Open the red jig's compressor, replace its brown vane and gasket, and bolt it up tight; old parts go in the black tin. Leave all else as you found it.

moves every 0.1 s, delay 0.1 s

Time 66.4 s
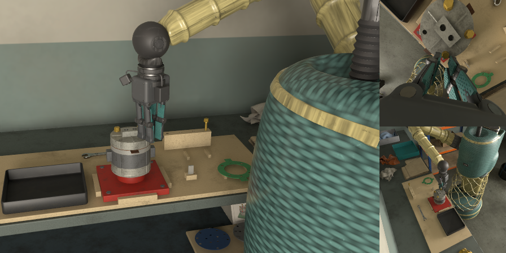C523 R477621516500600500575500566019e578522568

R491499495500553500500
R490499497500554500500
R490500500499551500488
R497500500500514500500
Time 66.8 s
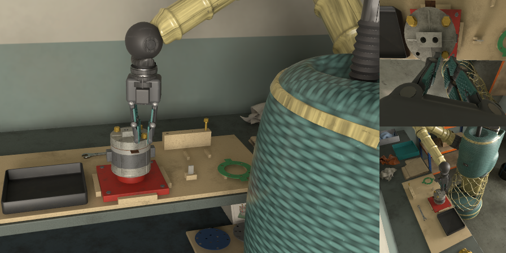C523 R473621515500600500600500491019e573511559

R507499500500469500500
R511499501500449500500
R511499503500445500500
R510499505501446500500
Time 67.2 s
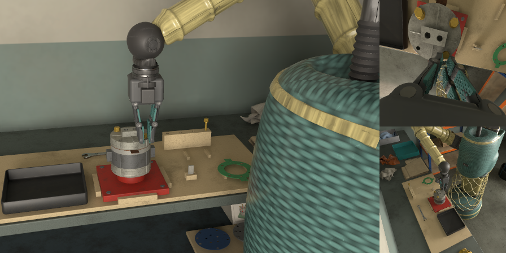C523 R475621515500600500595500532012e574514562

R509499506501448500500
R507499508500448500500e512526519
R505499509501448500500e510526518
R503499509501449500500
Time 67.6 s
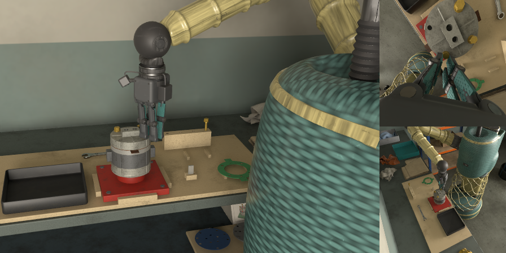C523 R478621518500600500543500590012e580525571

R501499510501450500500
R500499510501451500510
R500499504501478500507
R500499496501518500500
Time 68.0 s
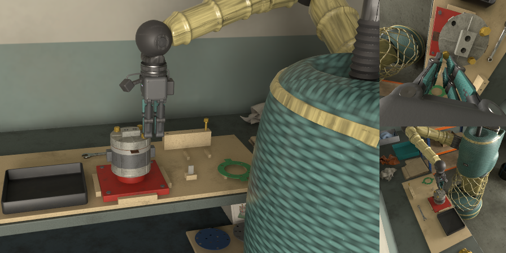C523 R478621522500600500474500596018e582534576

R500499491500542500500e496485491
R499500489500549500500e495483490
R497500491500551500500
R496500492500551500500
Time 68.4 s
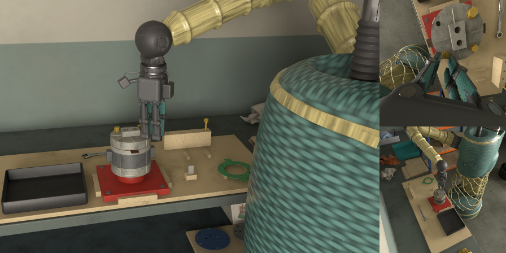C523 R478621519500600500534500594019e581529573

R494499491499551500500
R492499492499552500500
R491500496500553500500
R491500497500553500500e488477481
